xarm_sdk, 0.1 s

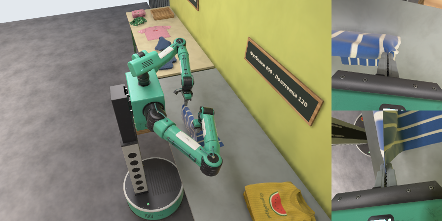R 353 -192 1077, -19 21 -96, 98 4 -18, 2. L 356 97 1081, -6 0 -100, 0 100 0, 2. Base. Camera -40 -1236 2297, 13 73 -68, 97 -23 -6
right.set_servo_cartesian([353.2, -192.4, 1077.2, -169.2, -12.5, 90.0])
right.set_gripper_position(18)
left.set_servo_cartesian([355.6, 97.4, 1080.7, -179.9, -3.4, -179.9])
left.set_gripper_position(15)
base.move(0.0, 0.0, 0.0)

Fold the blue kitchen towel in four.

right.set_servo_cartesian([339.7, -193.7, 1061.4, -168.0, -12.3, 89.8])
right.set_gripper_position(40)
left.set_servo_cartesian([342.0, 96.0, 1065.1, -180.1, -4.0, -179.9])
left.set_gripper_position(0)
